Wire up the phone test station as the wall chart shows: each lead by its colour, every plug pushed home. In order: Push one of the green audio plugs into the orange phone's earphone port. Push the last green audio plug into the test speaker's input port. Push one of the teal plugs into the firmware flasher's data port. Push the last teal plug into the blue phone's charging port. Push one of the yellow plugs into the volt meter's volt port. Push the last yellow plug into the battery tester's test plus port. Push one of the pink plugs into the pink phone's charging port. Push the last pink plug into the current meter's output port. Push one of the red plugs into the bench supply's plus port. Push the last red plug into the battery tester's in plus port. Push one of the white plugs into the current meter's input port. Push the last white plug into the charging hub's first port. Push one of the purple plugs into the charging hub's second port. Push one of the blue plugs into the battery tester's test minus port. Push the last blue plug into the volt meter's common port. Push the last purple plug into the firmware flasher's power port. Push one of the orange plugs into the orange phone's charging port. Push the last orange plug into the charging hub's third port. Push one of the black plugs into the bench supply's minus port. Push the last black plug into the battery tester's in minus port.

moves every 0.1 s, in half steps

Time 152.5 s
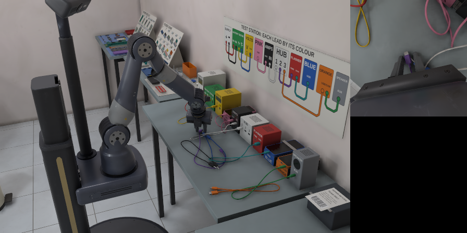C526 R527707630511591541596500472028e467590587

R499506498
hold
R499506498500500500472
hold
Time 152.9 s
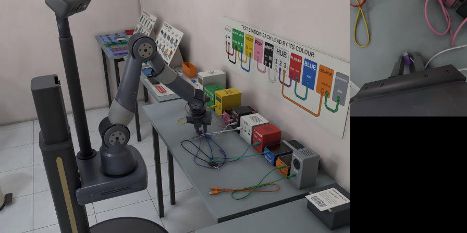C526 R527707630512590541596500472023e467590587

hold
hold
hold
hold
R500506500498500501510
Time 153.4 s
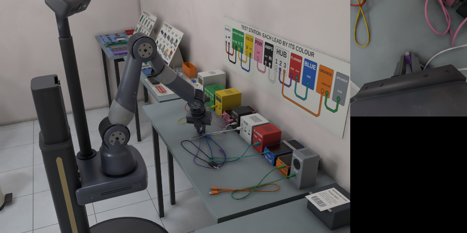C526 R527707630512590541596500472016e467590587

hold
hold
hold
R504502500
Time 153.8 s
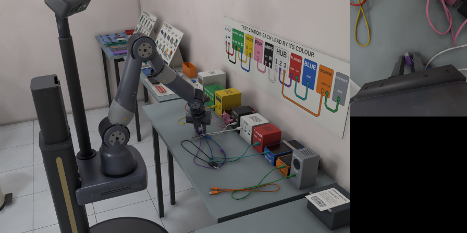C526 R526707630511591541596501472026e467590587

R503494498
R503482498
R502464499
R499456498
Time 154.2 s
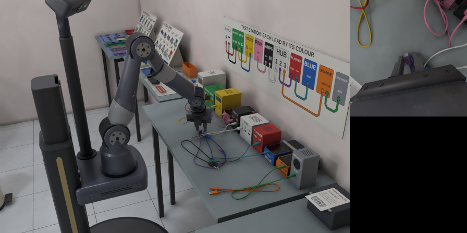C526 R527704630511591540596501472026e465589586

R499458498
R498468497
R498478497
R499488498
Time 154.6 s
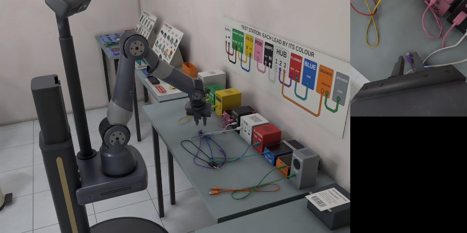C526 R526696630511591540596500472026e460587584

hold
hold
hold
hold
